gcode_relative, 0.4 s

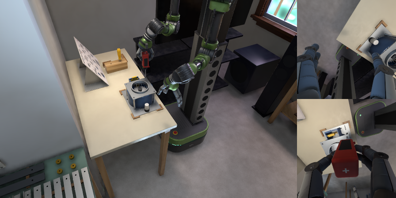R 406 -11 1103, 2 1 -100, -98 18 -1, 35, tips 0 -27 145, 12 26 146, -12 26 145. L 401 342 1039, 0 0 -100, 50 -86 1, 126, tips 0 75 146, 12 -74 146, -12 -74 147. Base. Camera 857 1047 1867, -29 -64 -71, -91 41 1

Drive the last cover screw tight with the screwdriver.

T1 G91 G1 X0.6 Y-0.2 Z-1.7 A0.0 B0.0 C0.0 S20.3
T2 G91 G1 X0.0 Y0.0 Z0.0 A0.0 B0.0 C0.0 S125.5
